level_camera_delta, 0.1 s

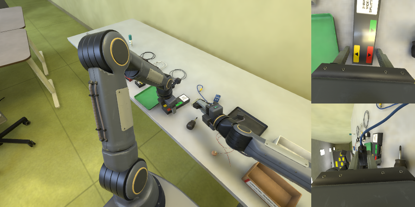R 206 508 433, -34 28 90, 24 95 -20, 19. L 76 617 510, 22 96 15, 58 0 -82, 73. Camera 1439, 0 76 65, 100 0 0

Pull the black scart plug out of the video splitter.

R499501500501503500481 L499490500
